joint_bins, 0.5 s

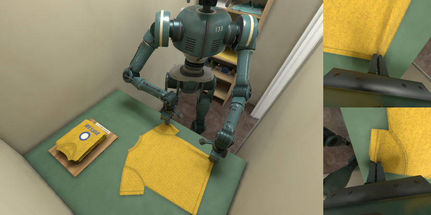R joints 14 34 -53 113 31 -93 -7, 309 -151 803, 1 -1 -100, 89 -46 2, 2. L joints 41 2 -38 53 26 -87 -89, 535 94 803, 0 -1 -100, -89 45 -1, 4. Torso joints 492. Base. Camera 953 -181 1633, -68 -1 -73, -5 100 3

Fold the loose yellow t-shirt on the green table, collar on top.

117 124 121 140 116 123 146 0 111 142 127 164 129 117 130 5 128 128 128 128
